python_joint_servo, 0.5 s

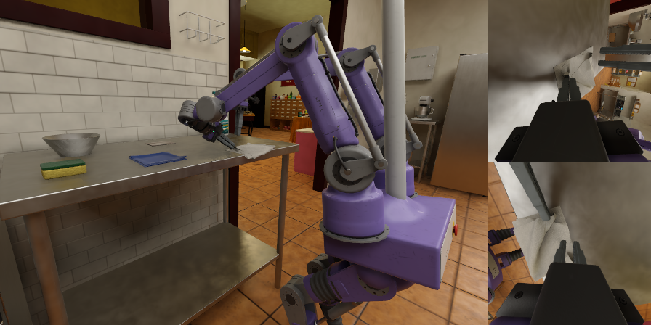R joints -24 20 85 0 77 -49, 482 63 973, 3 10 -99, 95 -31 0, 14. L joints 18 20 113 55 99 -18, 443 136 928, 0 -82 -57, 0 -57 82, 2. Torso joints 236. Camera -283 774 1102, 69 -68 -25, -70 -71 2
right.servo_j([-0.416, 0.357, 1.478, 0.009, 1.346, -0.852])
right.gripper.move(0.014)
left.servo_j([0.310, 0.341, 1.964, 0.965, 1.729, -0.314])
left.gripper.move(0.002)
torso.move(0.236)

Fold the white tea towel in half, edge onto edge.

right.servo_j([-0.416, 0.357, 1.478, 0.008, 1.347, -0.851])
left.servo_j([0.319, 0.346, 1.959, 0.965, 1.736, -0.319])
left.gripper.move(0.016)
